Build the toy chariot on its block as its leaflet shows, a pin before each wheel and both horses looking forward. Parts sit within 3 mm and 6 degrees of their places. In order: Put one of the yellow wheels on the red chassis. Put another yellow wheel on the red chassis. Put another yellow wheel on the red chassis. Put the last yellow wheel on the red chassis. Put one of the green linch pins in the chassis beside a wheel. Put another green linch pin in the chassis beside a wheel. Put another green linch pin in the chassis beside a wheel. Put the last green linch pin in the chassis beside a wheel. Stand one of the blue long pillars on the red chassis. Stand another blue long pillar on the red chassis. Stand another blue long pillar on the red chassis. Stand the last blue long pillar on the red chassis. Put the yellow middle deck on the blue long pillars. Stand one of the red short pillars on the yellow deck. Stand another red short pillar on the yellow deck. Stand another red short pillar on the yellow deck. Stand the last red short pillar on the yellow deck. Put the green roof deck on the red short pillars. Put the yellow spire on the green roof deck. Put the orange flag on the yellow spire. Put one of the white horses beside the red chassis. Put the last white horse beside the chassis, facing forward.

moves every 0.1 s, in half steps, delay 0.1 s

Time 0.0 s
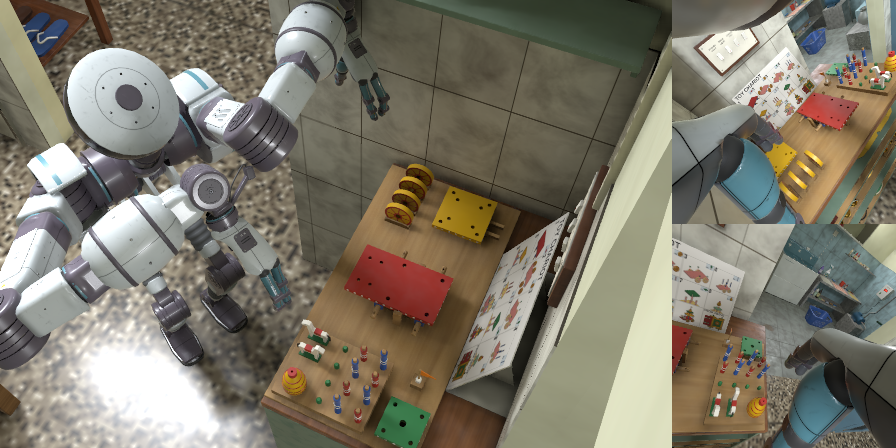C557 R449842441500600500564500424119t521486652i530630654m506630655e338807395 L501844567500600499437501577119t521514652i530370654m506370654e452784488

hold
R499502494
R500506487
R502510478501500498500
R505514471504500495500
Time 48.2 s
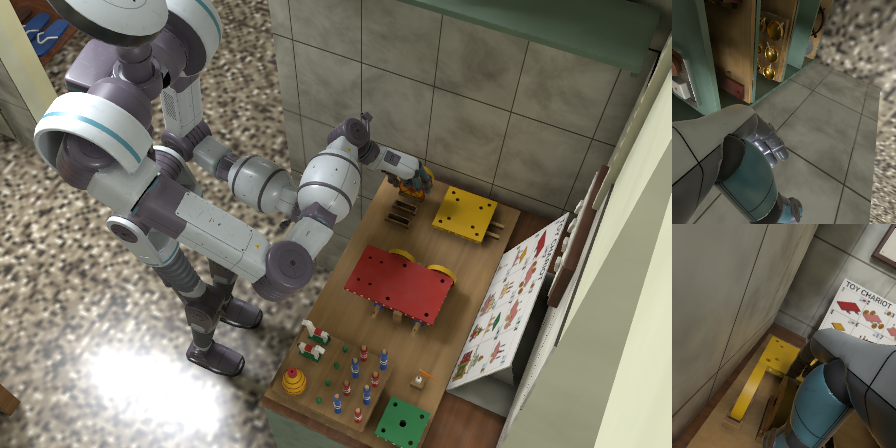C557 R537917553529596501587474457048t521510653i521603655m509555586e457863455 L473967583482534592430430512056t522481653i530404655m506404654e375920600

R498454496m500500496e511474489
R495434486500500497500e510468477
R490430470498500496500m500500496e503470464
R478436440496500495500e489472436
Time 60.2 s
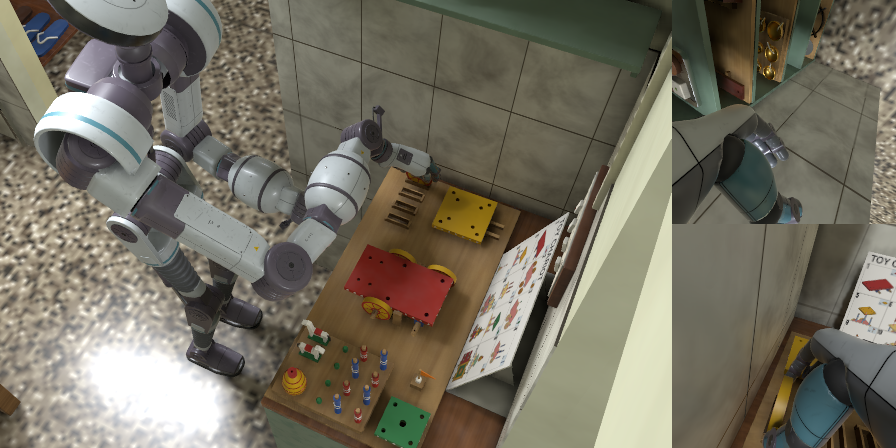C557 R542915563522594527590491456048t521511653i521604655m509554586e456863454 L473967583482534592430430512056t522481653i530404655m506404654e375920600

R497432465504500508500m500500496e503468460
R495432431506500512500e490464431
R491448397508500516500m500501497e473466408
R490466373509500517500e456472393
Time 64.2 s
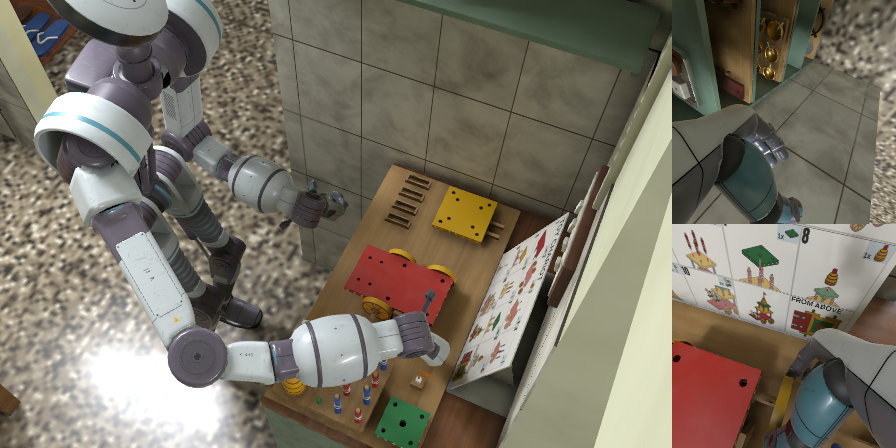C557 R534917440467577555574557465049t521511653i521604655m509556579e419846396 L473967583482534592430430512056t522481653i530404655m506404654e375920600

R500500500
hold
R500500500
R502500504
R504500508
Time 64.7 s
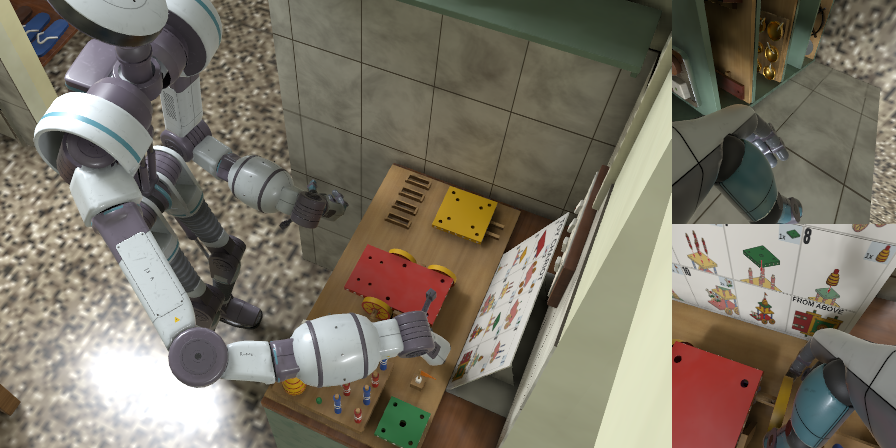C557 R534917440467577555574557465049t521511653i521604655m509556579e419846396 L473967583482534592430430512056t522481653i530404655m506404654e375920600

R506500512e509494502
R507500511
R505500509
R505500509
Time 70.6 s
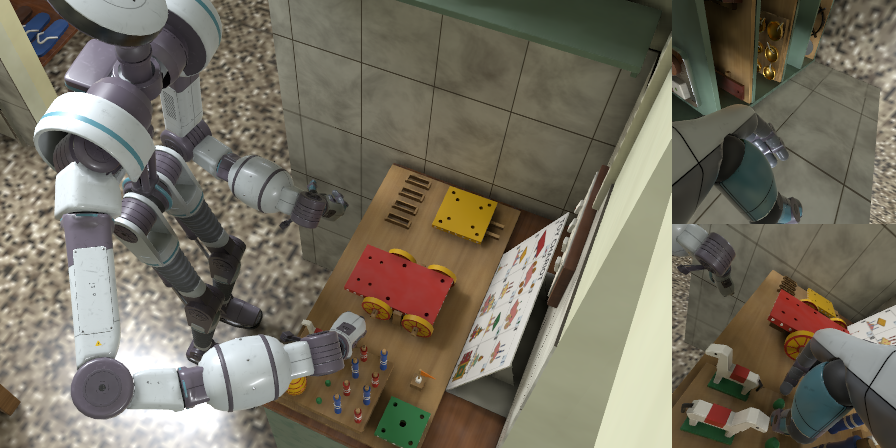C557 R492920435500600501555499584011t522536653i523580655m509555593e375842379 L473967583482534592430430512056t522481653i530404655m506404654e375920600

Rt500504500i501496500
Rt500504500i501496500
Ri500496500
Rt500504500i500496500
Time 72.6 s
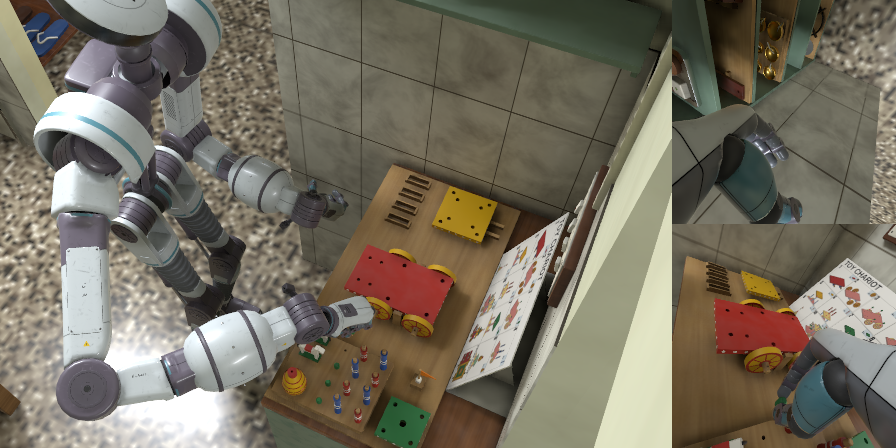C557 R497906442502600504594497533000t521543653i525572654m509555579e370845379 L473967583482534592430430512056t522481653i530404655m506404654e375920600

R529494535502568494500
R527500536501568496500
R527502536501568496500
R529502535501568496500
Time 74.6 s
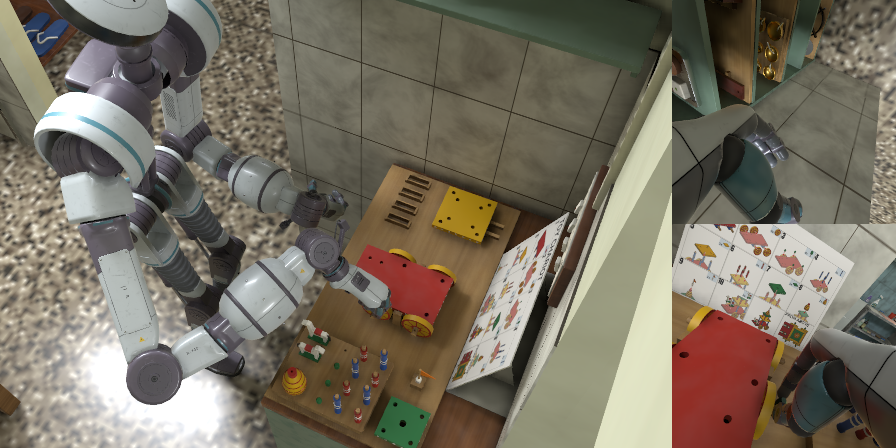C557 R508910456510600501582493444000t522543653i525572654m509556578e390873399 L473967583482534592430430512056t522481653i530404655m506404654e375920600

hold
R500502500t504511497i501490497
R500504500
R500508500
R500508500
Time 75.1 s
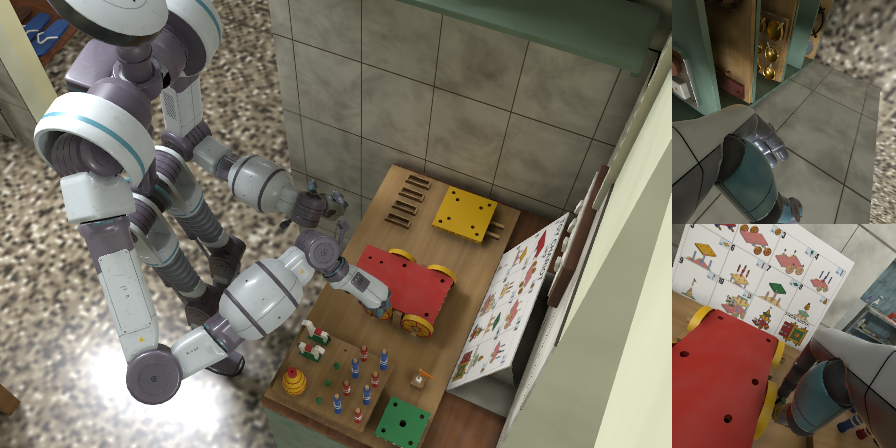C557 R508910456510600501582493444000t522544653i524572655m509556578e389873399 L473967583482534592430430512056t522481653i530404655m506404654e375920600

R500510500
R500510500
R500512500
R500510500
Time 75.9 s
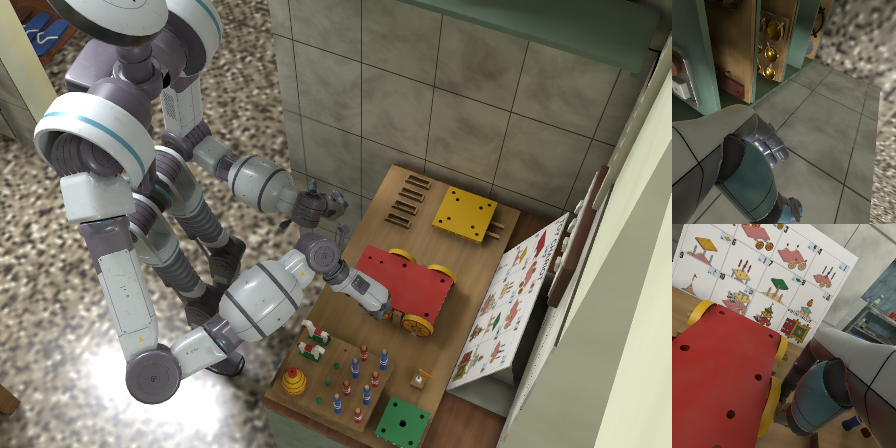C557 R508913456510600501582493444000t523544653i524572655m509556578e389874400 L473967583482534592430430512056t522481653i530404655m506404654e375920600

R500502500t501505498i501495498
Rt500499500i500499500
Ri500501500
hold
Rt500499500i500501500
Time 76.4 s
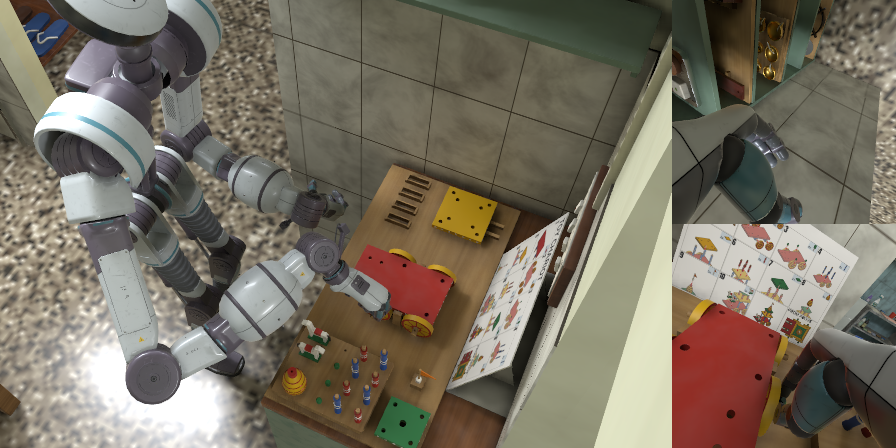C557 R508913455510600501582493444003t522542653i524574655m509556578e388875400 L473967583482534592430430512056t522481653i530404655m506404654e375920600

Ri500501500
Rt500495500i499505500
Ri499504500
Rt501495500
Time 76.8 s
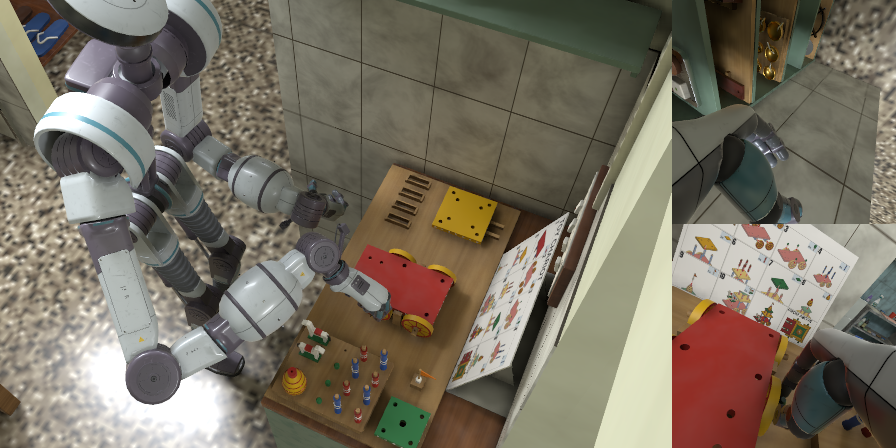C557 R508913455510600501582493444005t522540653i524576655m509556578e389875400 L473967583482534592430430512056t522481653i530404655m506404654e375920600

hold
R500490500
R497472500
R494460498500492500500e499476482
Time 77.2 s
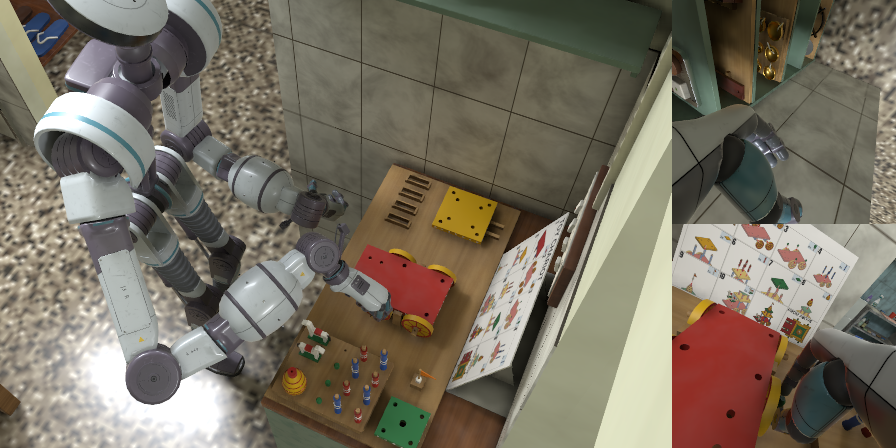C557 R508913455510600501582493444011t522536653i523578655m509556578e389874400 L473967583482534592430430512056t522481653i530404655m506404654e375920600

R492458494500478500500t501500500i500499500e487460467
R486466482499462502500t500499500i500501500m500499506
R477474467498448503500t499499500i500502500m500498508
R469488456498440503500m500499510
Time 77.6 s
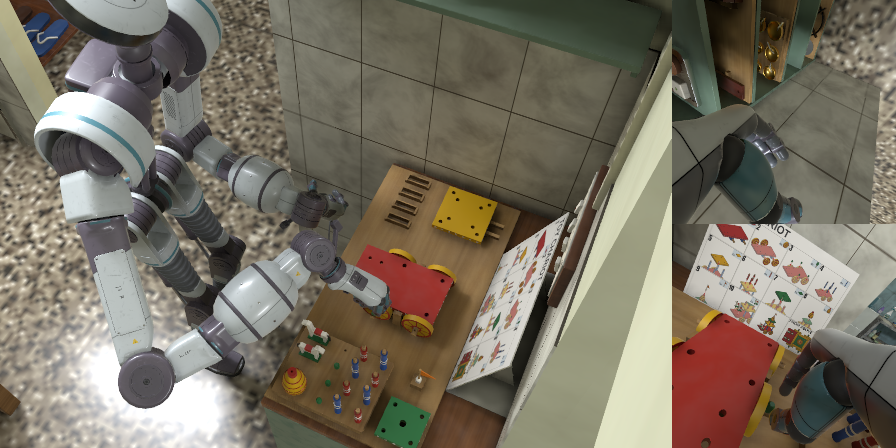C557 R507905454509600502589492456011t523536653i523578655m509556580e386867394 L473967583482534592430430512056t522481653i530404655m506404654e375920600

R468496450500438503500m500500505
R468504450500438503500t499500500m500501504
R468508450500438503500m500500503
R468510450499438504500m500500503
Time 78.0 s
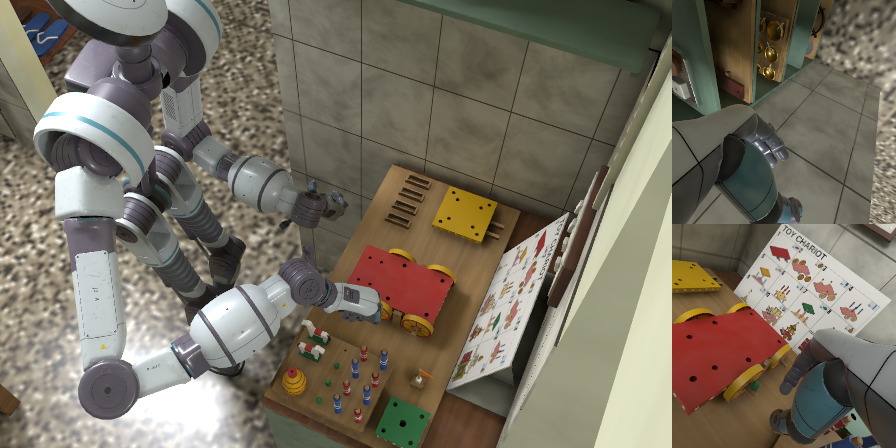C557 R500904444505600502600495502012t522535653i523580655m509555589e370849381 L473967583482534592430430512056t522481653i530404655m506404654e375920600

R469512448499438504500m500500502
R471510450500438503500m500500502
R468512450500440503500
R471512450500440503500
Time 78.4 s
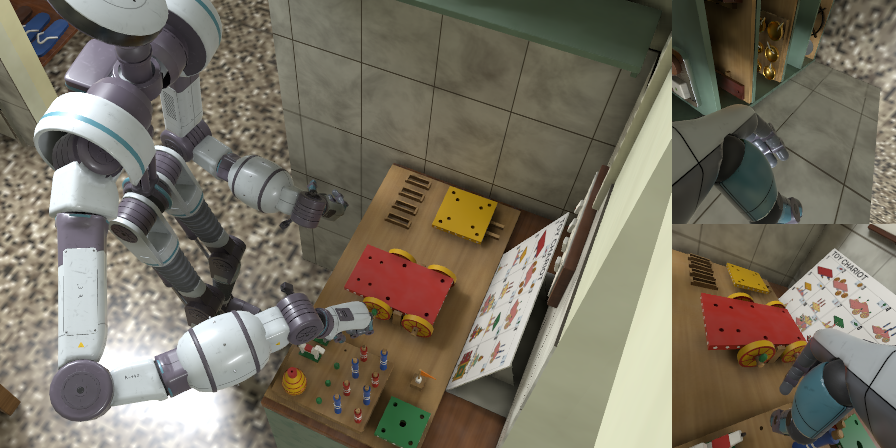C557 R494906436502600502592497540012t522535653i523580655m509555592e365840377 L473967583482534592430430512056t522481653i530404655m506404654e375920600

R470520454499438504500
R475524460499442504500
R482528471498450503500
R491528483499466502500
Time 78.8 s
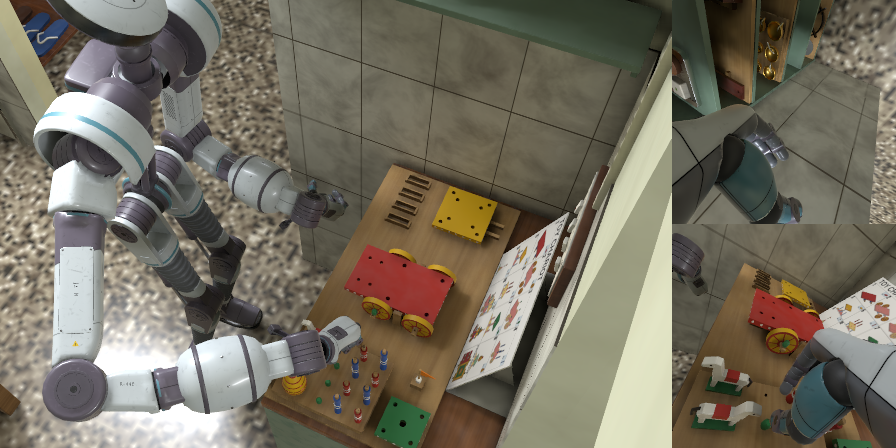C557 R488910427500600501567499574012t522535653i523580655m509554593e365838377 L473967583482534592430430512056t522481653i530404655m506404654e375920600

R495526494500482503500
R497518498
hold
R500502500
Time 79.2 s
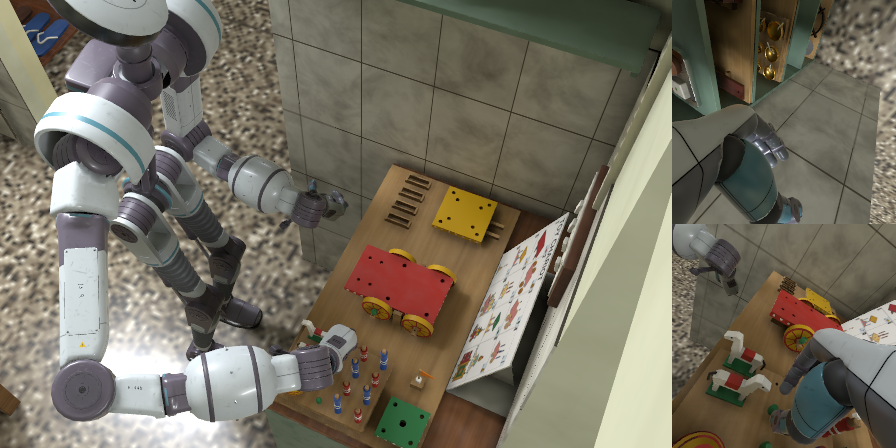C557 R486915424499600501555500584012t522535653i523580655m509554593e367841378 L473967583482534592430430512056t522481653i530404655m506404654e375920600

hold
hold
R500516500498502499500
R500528500
R500530500e503506502
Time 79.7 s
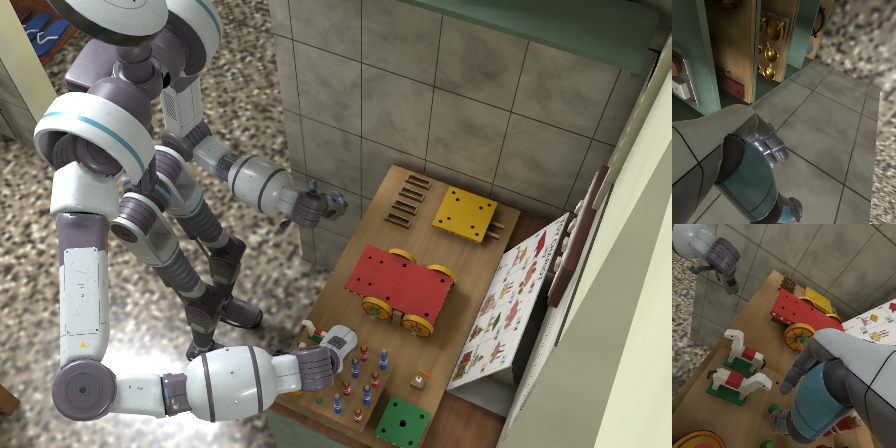C557 R486916424500600500555500583012t522535653i523580655m509554593e367841378 L473967583482534592430430512056t522481653i530404655m506404654e375920600

R500520500t500501500i500498500e504502501
Rt500504500i500495500
R500504500
Rt500504500i501495500
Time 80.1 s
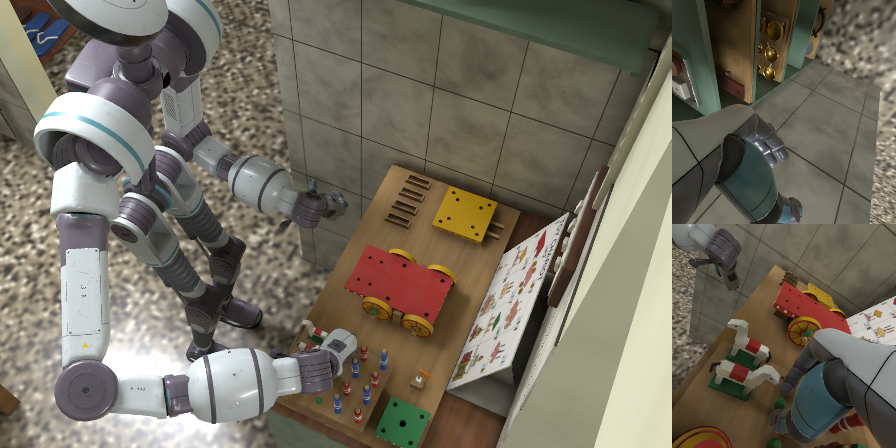C557 R486920424500600500555500583008t522537653i523578655m509554593e368842378 L473967583482534592430430512056t522481653i530404655m506404654e375920600

Rt500503500i501495500
Rt500503500i501495500
R500502500t499503500i500494500
Rt499504500i500496500
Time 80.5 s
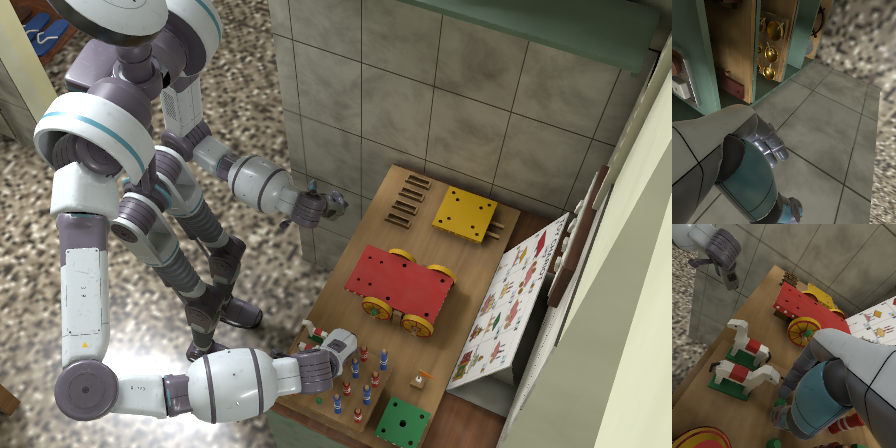C557 R486920424500600500555500583003t522541653i524573655m509555593e368842378 L473967583482534592430430512056t522481653i530404655m506404654e375920600

Rt500503499i500495498m500500499
Rt501508498i501491497m500500496
Rt502512496i502488495
Rm500500496
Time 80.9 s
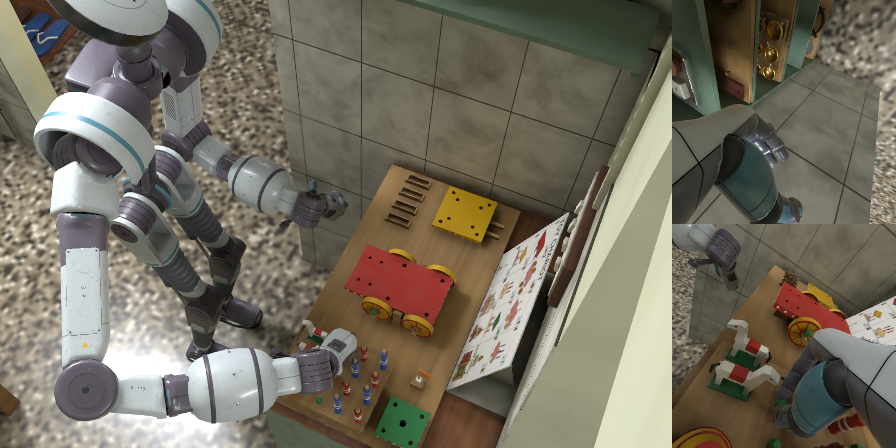C557 R486920424500600500555500583001t521542653i524571655m509555590e368842378 L473967583482534592430430512056t522481653i530404655m506404654e375920600

R500496500t502513497i502487496m500500496
R500472500t502512497m500500496
R501444498500504500500m500500496
R504422501501522498500m500500496
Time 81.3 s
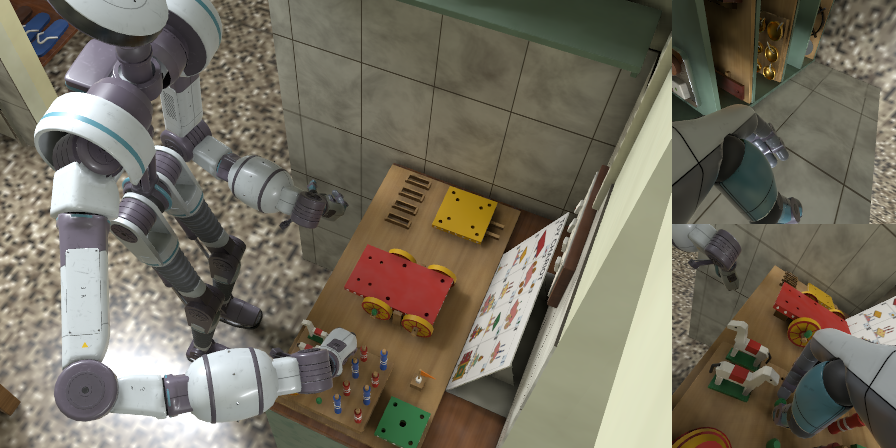C557 R486917424500600500556500583000t521542653i524571655m509555585e367840377 L473967583482534592430430512056t522481653i530404655m506404654e375920600

R508418503501542498500
R518418509504556498500m500500496
R535422514505564496500
R557442524505566496500
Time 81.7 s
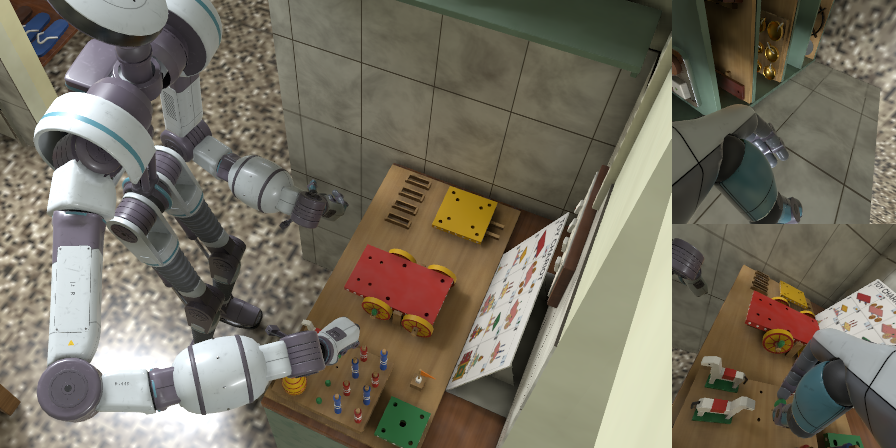C557 R489900425501600501578499562000t521542653i524570655m509555581e362833375 L473967583482534592430430512056t522481653i530404655m506404654e375920600

R575464530502566497500m500501498
R586494536502566497500
R587510537502568494500e574556525
R585526538502568494500
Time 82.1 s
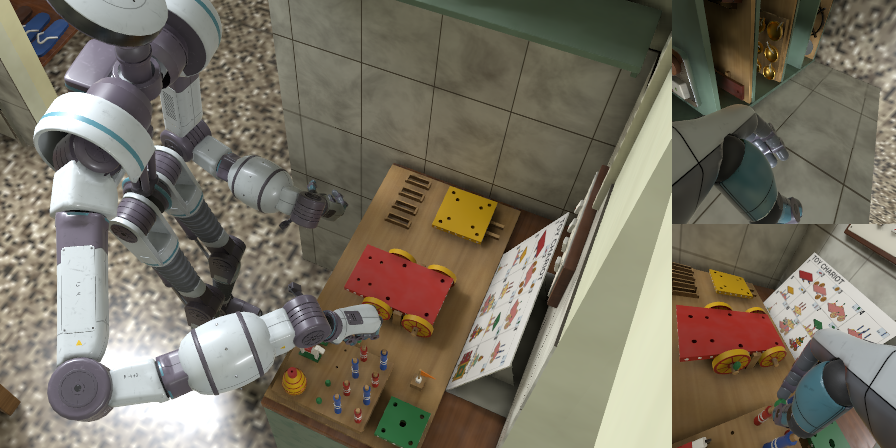C557 R502894430502600503597497526001t521542653i524570655m509556579e370838377 L473967583482534592430430512056t522481653i530404655m506404654e375920600

R586532536501568496500
R586536536501568496500
R585536538501568496500
R574534535500562497500
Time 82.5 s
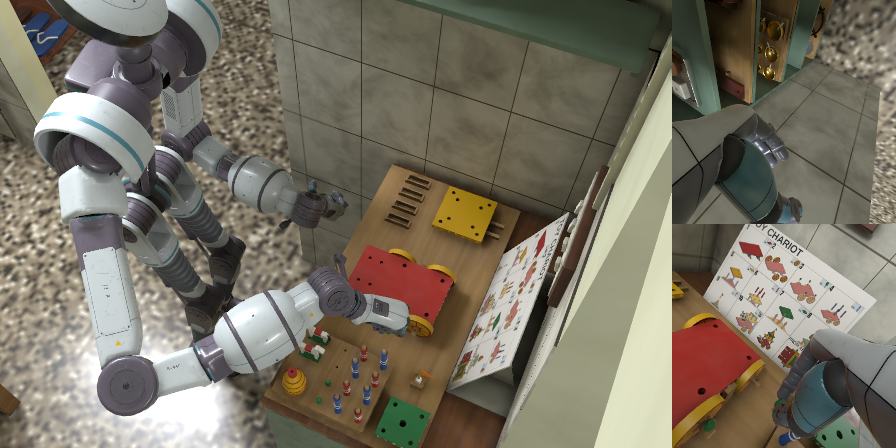C557 R522900438507600504596494472001t521542653i524570655m509556578e393857389 L473967583482534592430430512056t522481653i530404655m506404654e375920600

R562532531500552497500e587554567
R541528522497534498500t503512496i502488496
R520522513
R506516505497504500500
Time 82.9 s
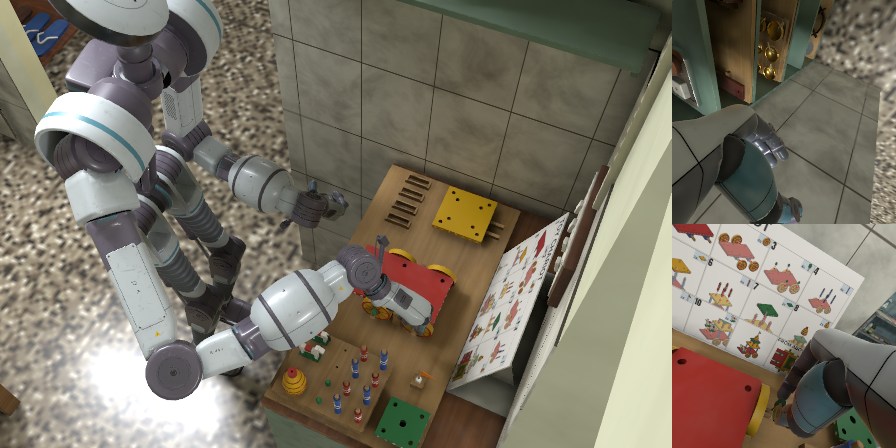C557 R533906444510600502583493444001t521542653i524571655m509556578e405865399 L473967583482534592430430512056t522481653i530404655m506404654e375920600

hold
hold
hold
hold
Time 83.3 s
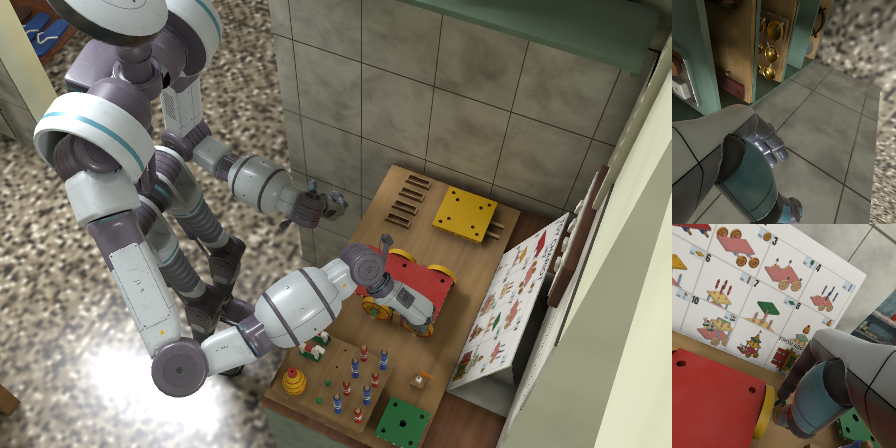C557 R533907444510600502582493443001t521542653i524571655m509556578e405865400 L473967583482534592430430512056t522481653i530404655m506404654e375920600

hold
R498502499
R500504497
R501506498502500501500
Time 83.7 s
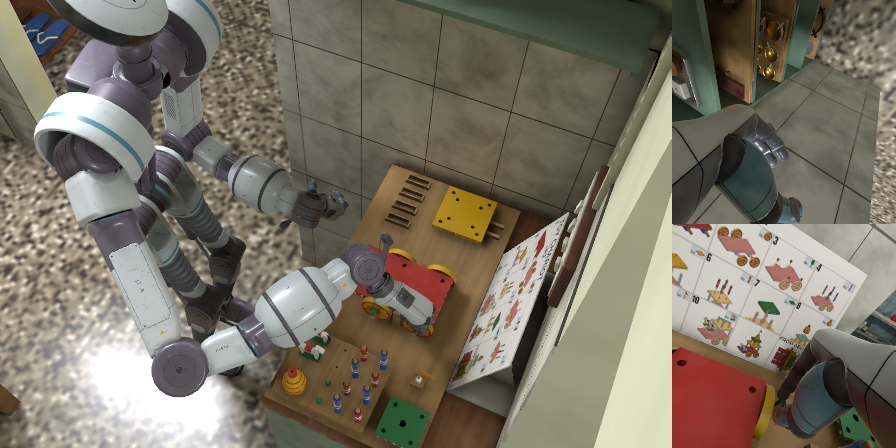C557 R533907444509600502582493443001t521542653i524571655m509556578e405865400 L473967583482534592430430512056t522481653i530404655m506404654e375920600

R501506498
R500508500
R498510499
Rt504512497
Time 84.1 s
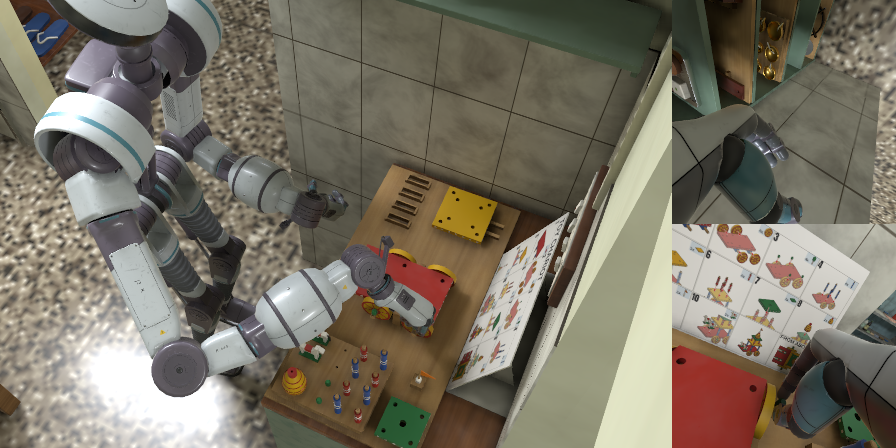C557 R533909444509600502582494443001t521542653i524571655m509556578e405866400 L473967583482534592430430512056t522481653i530404655m506404654e375920600

hold
hold
hold
hold
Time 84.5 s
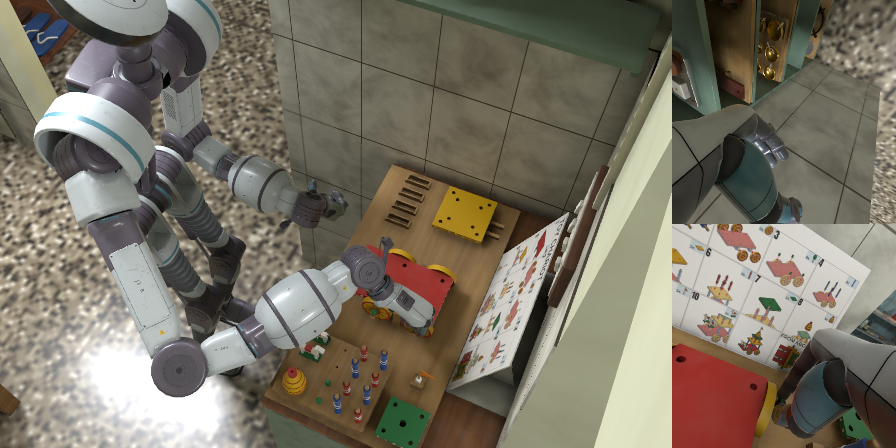C557 R533909444509600502582494443001t522542653i524571655m509556578e405866400 L473967583482534592430430512056t522481653i530404655m506404654e375920600

R500504500
R500506500
R500510500
R500510500
R499510502
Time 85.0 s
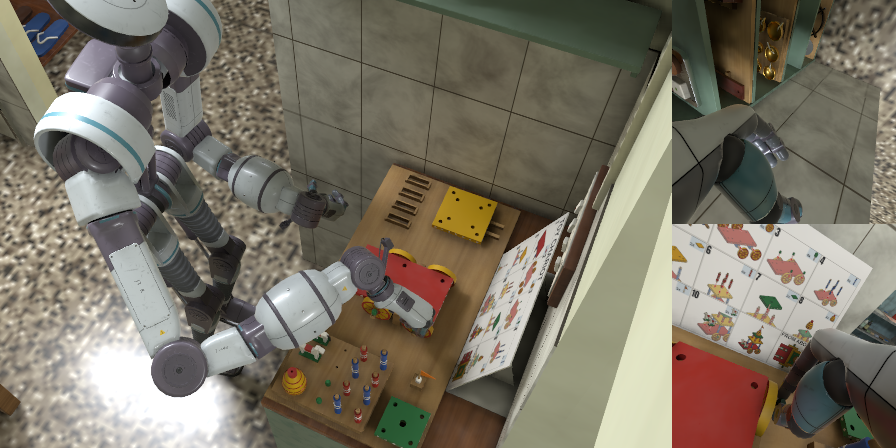C557 R533911444509600502582494443001t522542653i524571655m509556578e405866400 L473967583482534592430430512056t522481653i530404655m506404654e375920600

R500510500
R500510500
R500510500
hold
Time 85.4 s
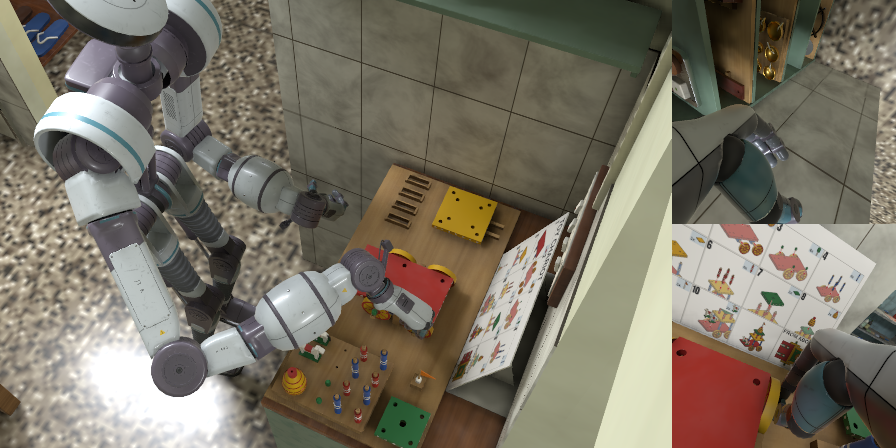C557 R533913444509600502582494443001t522542653i524571655m509556578e404867401 L473967583482534592430430512056t522481653i530404655m506404654e375920600

hold
R500502500
hold
Rt502509497i501491497
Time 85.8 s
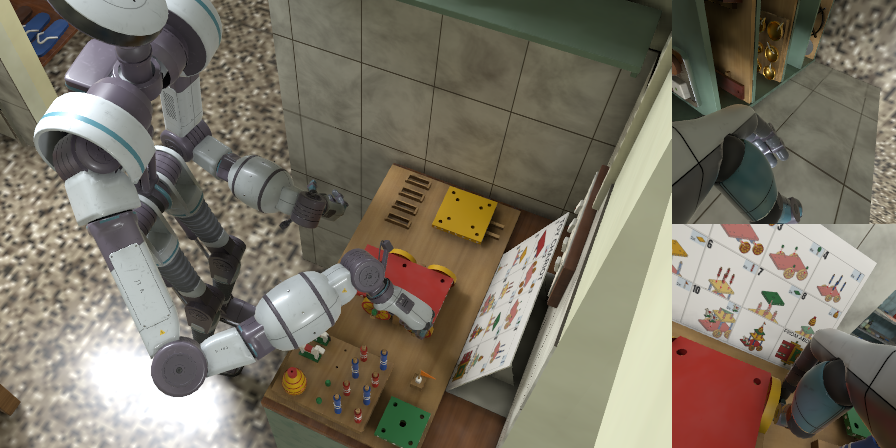C557 R533913444509600502582494443001t522542653i524571655m509556578e404867401 L473967583482534592430430512056t522481653i530404655m506404654e375920600

Rt501503499i501497499
Rt500499500i500501500
hold
Rt500499500
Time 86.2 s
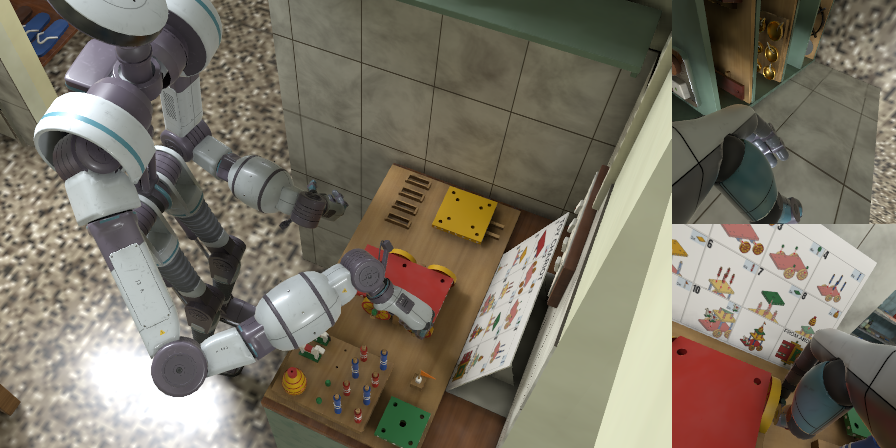C557 R533913444509600502582494443003t522541653i524572655m509556578e404867401 L473967583482534592430430512056t522481653i530404655m506404654e375920600

Rt500499500i500501500
Rt500497500i499503500
Rt500493500i499508499m500498503
Rt500493500m500499505
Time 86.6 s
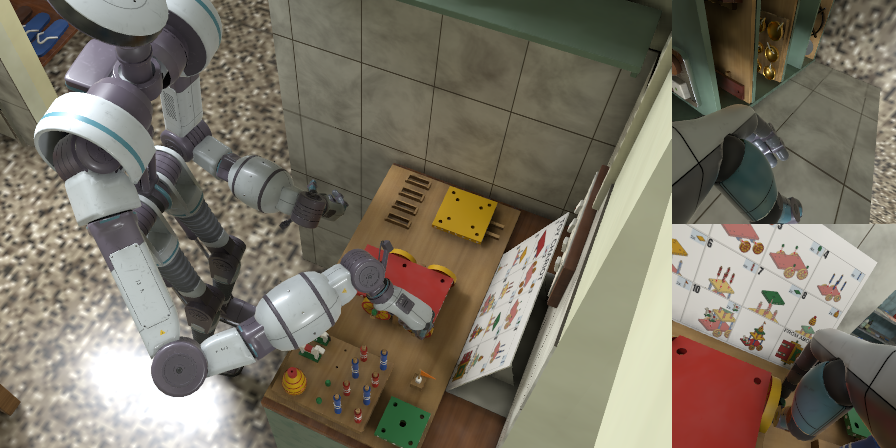C557 R533913444509600502582494443007t521538653i524576655m509555579e404867401 L473967583482534592430430512056t522481653i530404655m506404654e375920600

Rt500494500i499504500m500499510
R500496500t501496500i500501500
R499482502m500500504
R496464499499498502500t501499500m500500503
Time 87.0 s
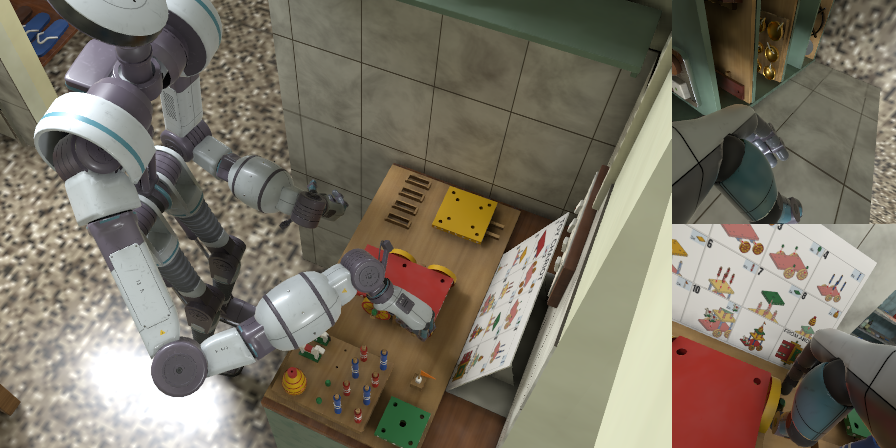C557 R533912444509600502582494443015t521532653i523580655m509554588e404867400 L473967583482534592430430512056t522481653i530404655m506404654e375920600

R483452492499484502500
R466450481499468502500t500501500i499501500m499500504e460452451
R443452466499454502500i499500500e427436431
R424456454498444503500t500505499i501496499m500500501e405424424
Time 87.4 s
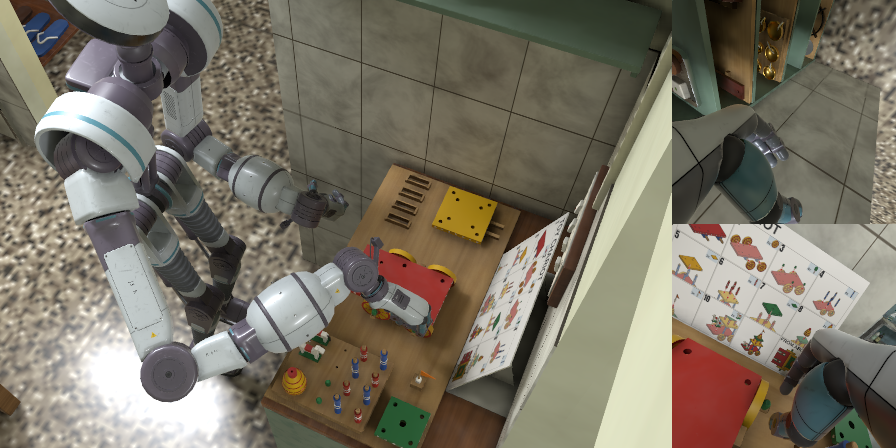C557 R527902441508600502592494461015t522532653i523580655m508554592e397859392 L473967583482534592430430512056t522481653i530404655m506404654e375920600

R414462448498438503500t500503500i500501500m500500501
R412466447500436503500i500498500
R412472447500436503500t500505499i500495499m500500498
R410476446499436504500t500499500i500501500m500501500
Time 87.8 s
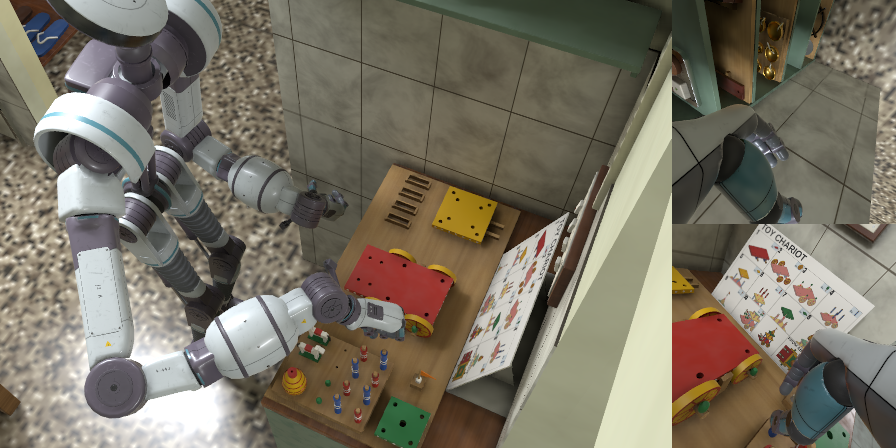C557 R512896431505600502600495498011t522535653i523579654m508554593e381846381 L473967583482534592430430512056t522481653i530404655m506404654e375920600

R409484445499436504500t500500501
R409492445499438504500i499505501m500500502
R416512448500440503500
R427532454502442504500
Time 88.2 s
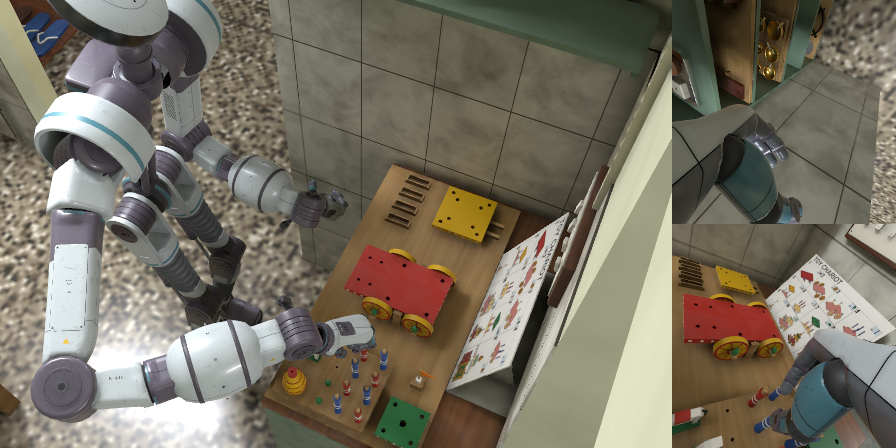C557 R491894419503600500589497546011t522536654i523580655m509554593e359829374 L473967583482534592430430512056t522481653i530404655m506404654e375920600

R443560463501442506500
R458576473499444504500
R474582485499448504500
R486574492499456504500
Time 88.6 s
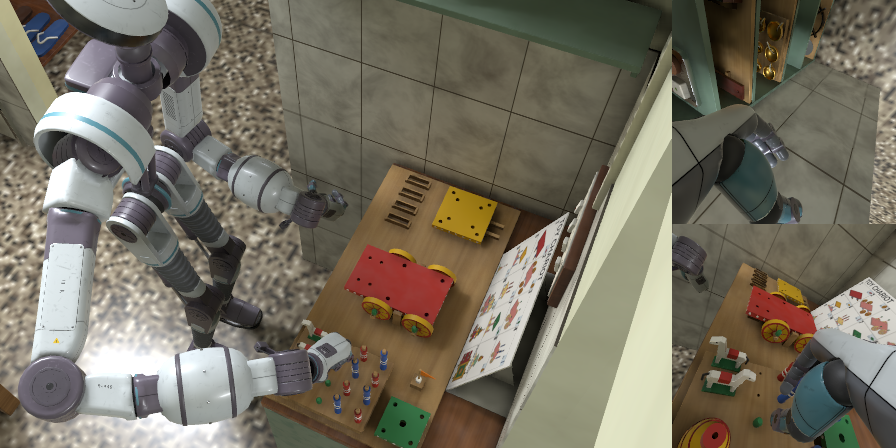C557 R482905414502600500568499573011t522536654i523581655m509554593e357830374 L473967583482534592430430512056t522481653i530404655m506404654e375920600

R496554499498472503500
R498534499
hold
hold
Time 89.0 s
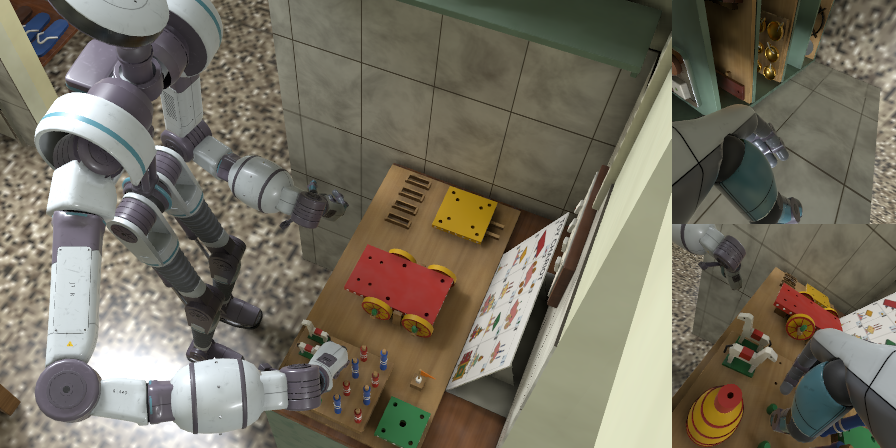C557 R481915413500600499555500584011t522536654i523581655m509554593e361836376 L473967583482534592430430512056t522481653i530404655m506404654e375920600

R499502502
hold
hold
hold
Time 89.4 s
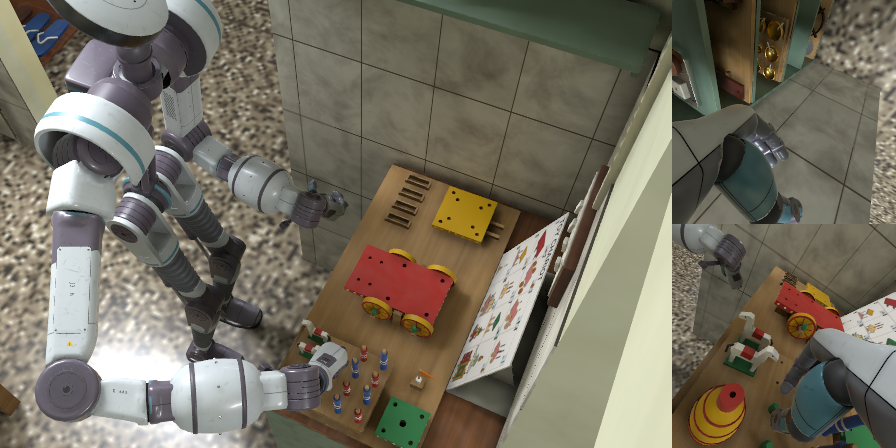C557 R481915413500600499555501584011t522536654i523581655m509554593e361836376 L473967583482534592430430512056t522481653i530404655m506404654e375920600

R500514500503500500500
R501528498
R500530500e506506502
R503518500t500503500i500498500
R500508500500500500500t500507500i501495500
